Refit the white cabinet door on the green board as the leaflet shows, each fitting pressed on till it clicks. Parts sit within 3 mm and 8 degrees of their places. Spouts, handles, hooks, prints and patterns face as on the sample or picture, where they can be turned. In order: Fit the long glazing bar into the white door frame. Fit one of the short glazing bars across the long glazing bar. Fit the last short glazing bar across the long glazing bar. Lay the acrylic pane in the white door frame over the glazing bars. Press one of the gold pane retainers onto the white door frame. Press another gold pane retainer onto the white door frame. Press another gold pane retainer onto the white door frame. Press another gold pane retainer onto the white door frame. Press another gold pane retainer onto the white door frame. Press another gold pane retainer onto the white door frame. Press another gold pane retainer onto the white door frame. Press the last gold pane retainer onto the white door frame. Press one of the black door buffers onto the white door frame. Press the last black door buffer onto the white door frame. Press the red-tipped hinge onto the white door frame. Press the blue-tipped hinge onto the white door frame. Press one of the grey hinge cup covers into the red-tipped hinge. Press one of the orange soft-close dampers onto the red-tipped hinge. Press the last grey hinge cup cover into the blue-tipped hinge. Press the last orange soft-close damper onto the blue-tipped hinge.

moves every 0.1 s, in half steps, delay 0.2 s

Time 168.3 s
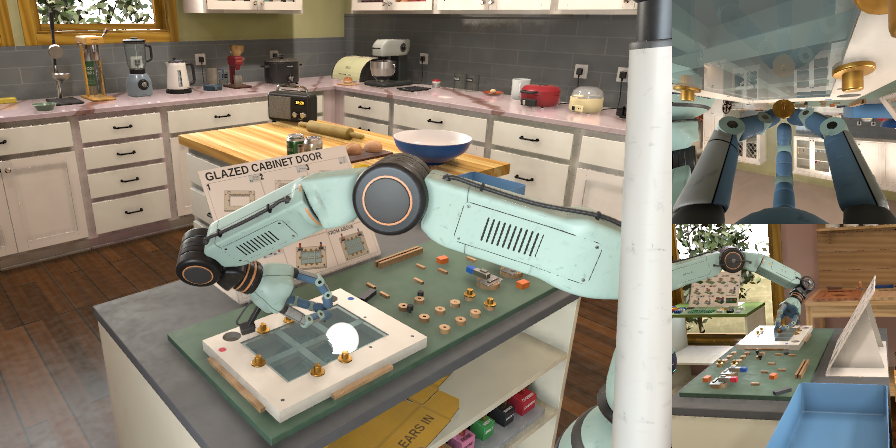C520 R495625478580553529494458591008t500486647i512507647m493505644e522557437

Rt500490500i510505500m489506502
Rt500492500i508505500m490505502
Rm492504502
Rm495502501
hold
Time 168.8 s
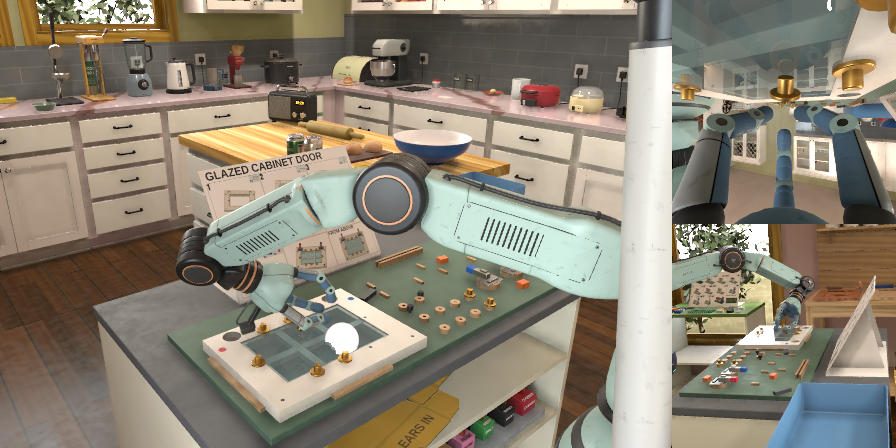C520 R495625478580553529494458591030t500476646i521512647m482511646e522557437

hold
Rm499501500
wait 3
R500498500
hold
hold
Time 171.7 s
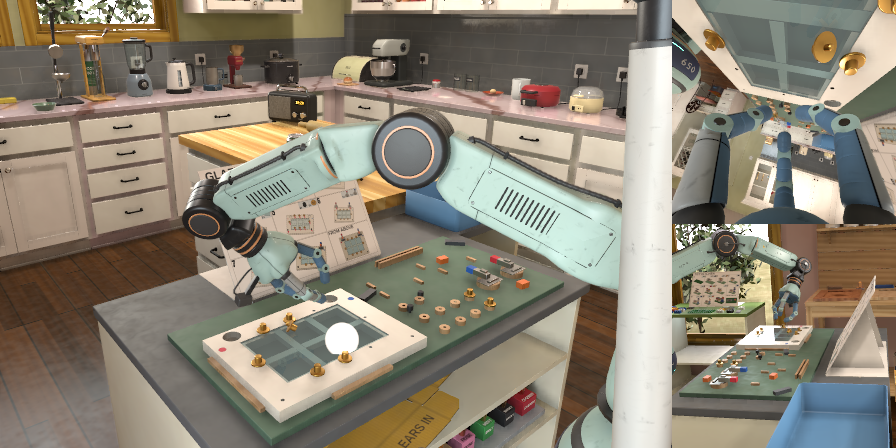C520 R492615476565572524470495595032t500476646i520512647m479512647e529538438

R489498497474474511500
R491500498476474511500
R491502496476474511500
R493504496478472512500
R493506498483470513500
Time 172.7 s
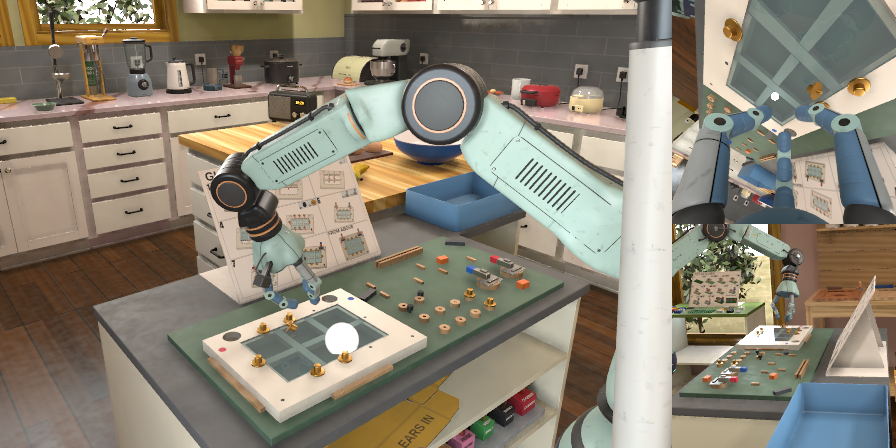C520 R487618474536592518424517563032t500476646i520512647m480512647e539523438

R498512499485468512500
R498512499485468514500
R498510501487468514500
R498510501487468514500
R498512499485468512500
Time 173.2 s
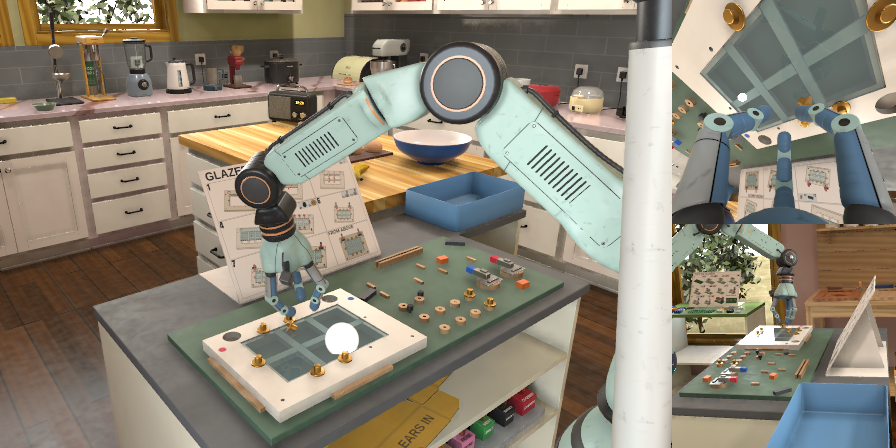C520 R486621474519597513407513536032t500476646i520512647m480512647e545518439

R498512501485468512500
R496512501485468514500
R498512501487472512500
R498510501488476509500
R500506500493484506500
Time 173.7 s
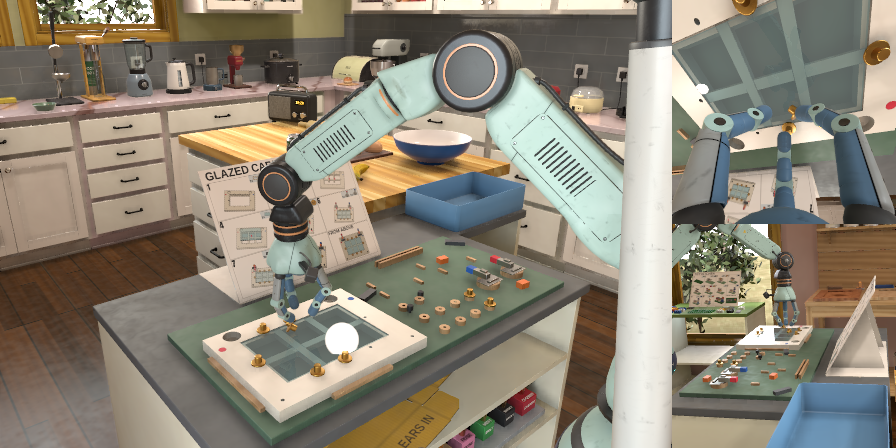C520 R484625474503600503400503505032t500476646i520512647m480512647e548515442

R500502500
hold
hold
R502508499498504501500
R501516498498508501500
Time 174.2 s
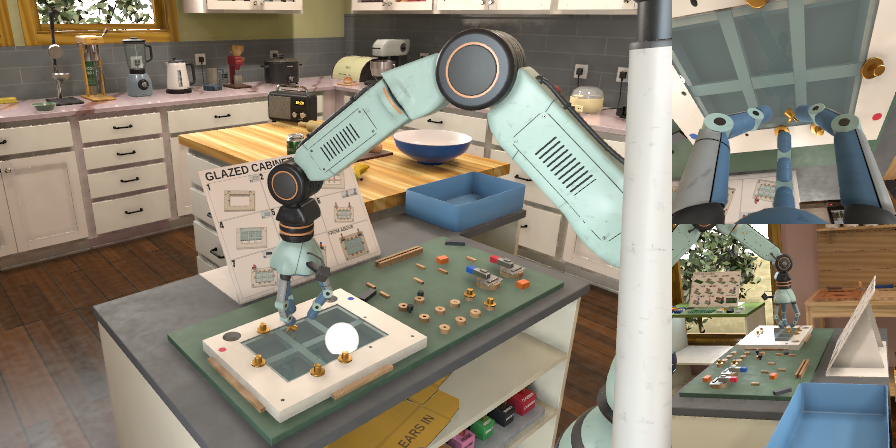C520 R484626473500600499400500496032t500476646i520512647m480512647e549515443

R501520498
R500520500
R500520500
R500516500
R500510500
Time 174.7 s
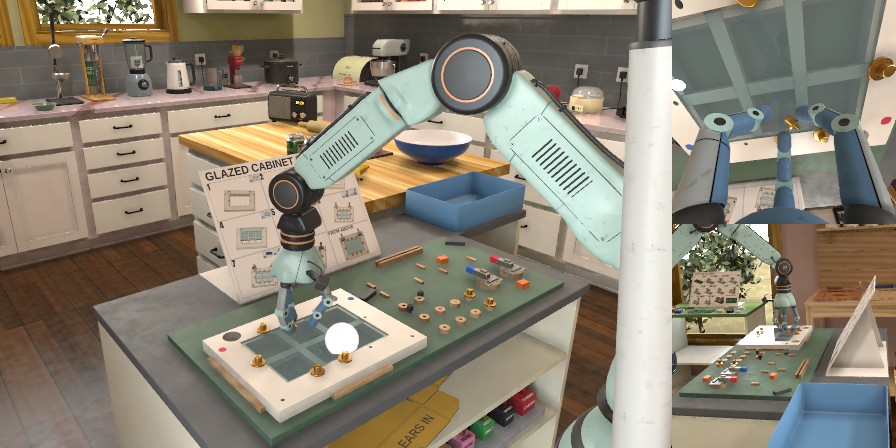C520 R484631473500600499400500499032t500476646i520512647m480512647e548517444

hold
hold
Rt500506500i495497500m505497500
Rt500512500i490494500m510494500
Rt500512500i490494500m510494500
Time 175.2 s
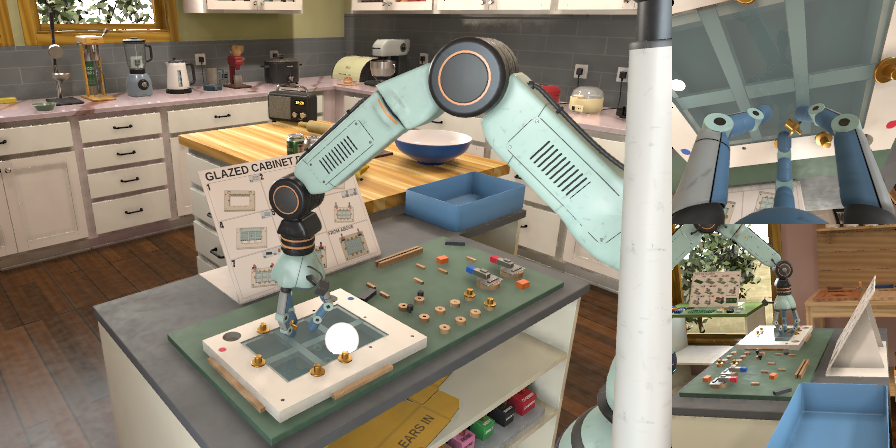C520 R484632473499600499400499499030t500477647i520511647m480512647e547518444

Rt500503499i496498498m504497498
Rt500504498i493496497m506496497
Rt500503498i494497497m506497497
Rt500504499i494497498m506497498
hold
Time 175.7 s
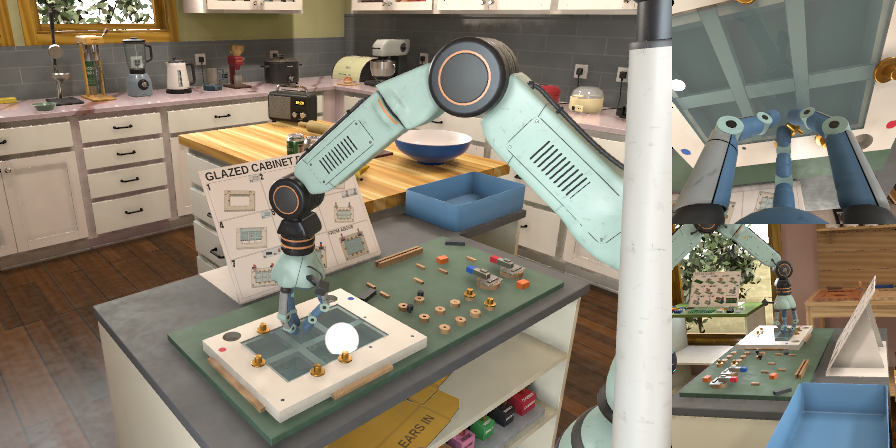C520 R484632473499600499400499499009t500488645i511505646m488506646e547518444

hold
hold
R500502500
hold
hold
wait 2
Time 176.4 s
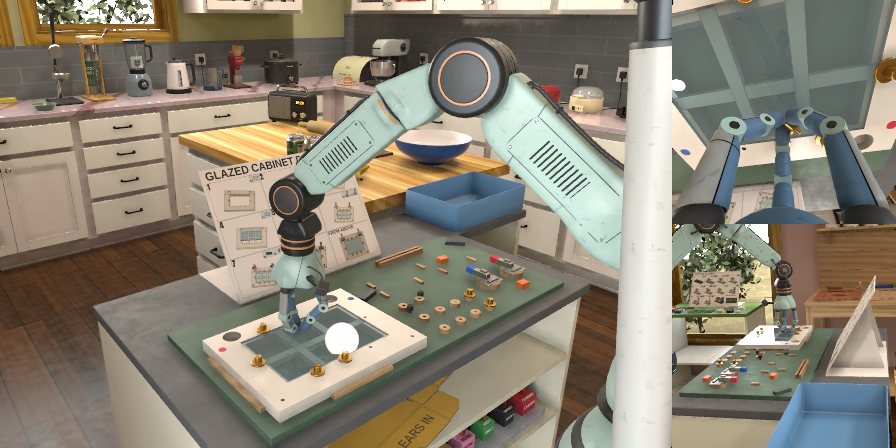C520 R484632473499600499400499499007t500490645i511504646m488504646e547518444

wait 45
R500486500498502499500
R500474500498504499500
R499476502491512496500
R499486502482522494500
R501492502478528494500
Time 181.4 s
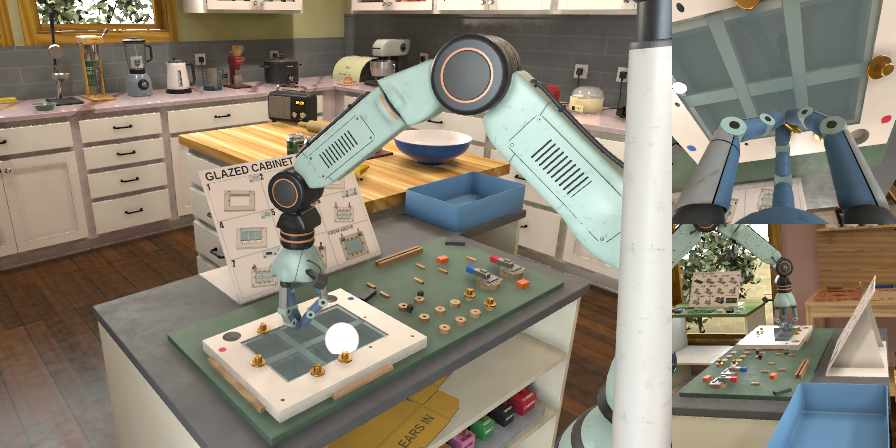C520 R484628473501600495400501504007t500490645i511504646m488504646e548517444

R502492501477530492500
R504492499478530489500
R504496499480528489500
R503498497480526489500
R505500497478526487500
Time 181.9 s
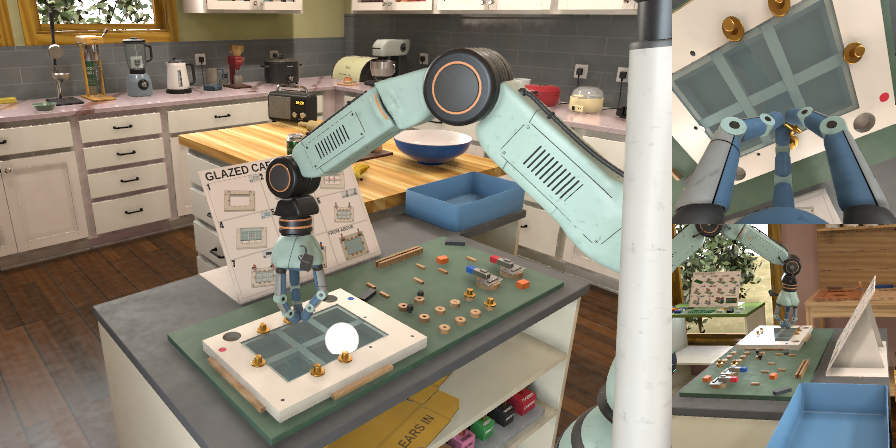C520 R485626472505597475405512529007t500490645i511504646m488504646e546522450

R507500496478528487500
R507500494480528487500
R507500494481526484500
R507502494480524480500
R507502494480524480500
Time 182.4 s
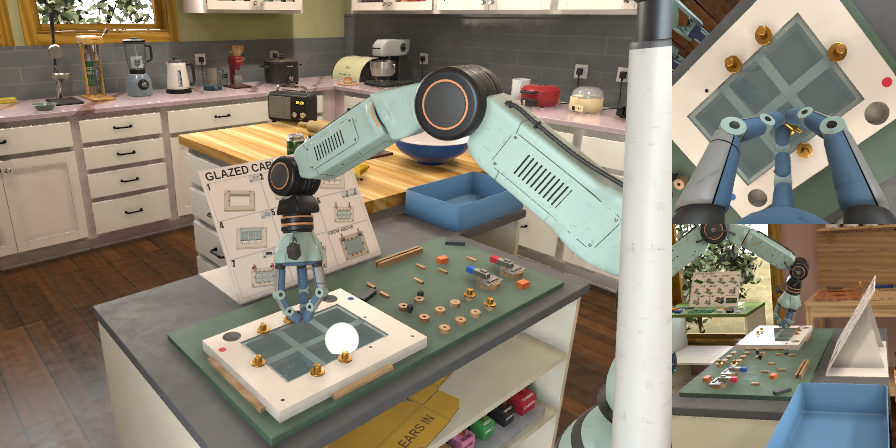C520 R486625471508589456418531548007t500490645i511504646m488504646e544529455

R507502496480524480500
R507502494480522479500
R507502494482522478500
R507504494482524480500
R507504494480524480500
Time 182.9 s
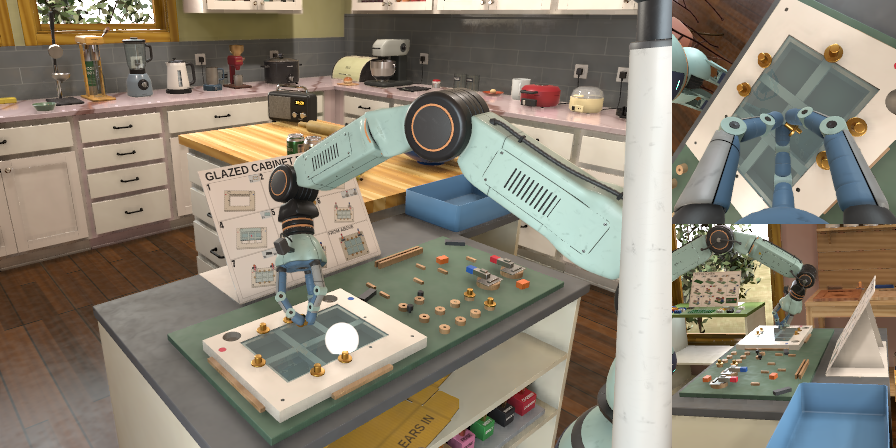C520 R488625469513577438438555556007t500490645i511504646m489504646e542538461

R507504494482522478500
R507506494481520474500
R507506494481518474500
R505506495483516474500
R505506495483516474500
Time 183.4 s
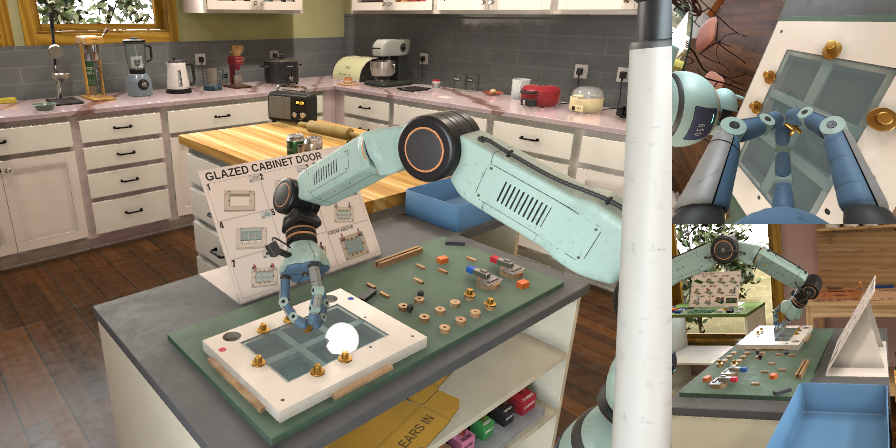C520 R490626467514562423463576554007t500490645i511504646m488504646e541548466

R507508494483516474500
R505508495483516476500
R505506495486514479500
R503504497493508488500
hold
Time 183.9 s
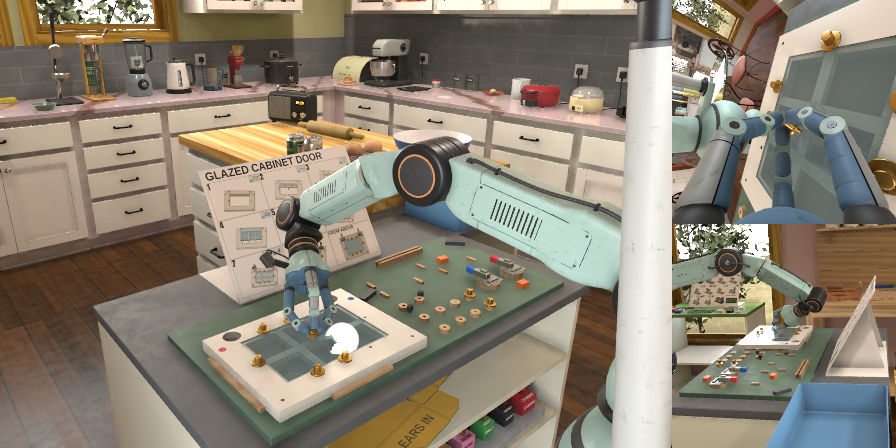C520 R491627465515546413490589545007t500490645i511504646m488504646e540559469

hold
R500502500
R500506500
R500508500
R500506500
R500504500
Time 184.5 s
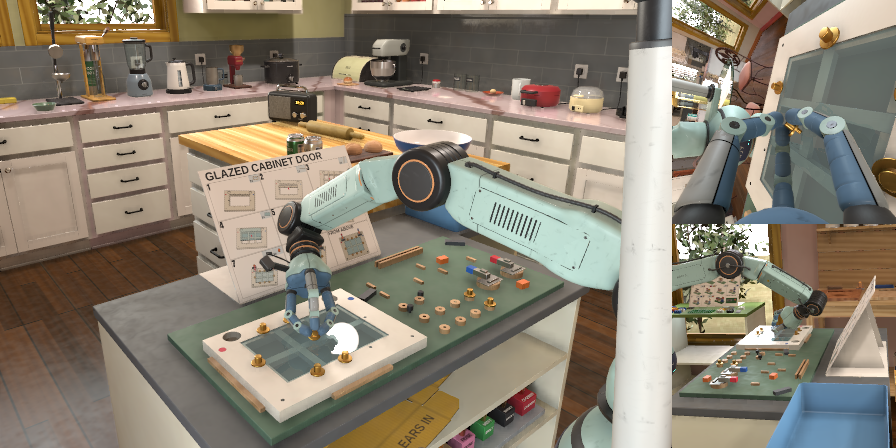C520 R491628465515545412492589544007t500490645i511504646m488504646e539560469

hold
hold
hold
Rt500499500i496500498m504500498
Rt500493501i502503500m499503500
R500498500t500487502i508507501m492507501
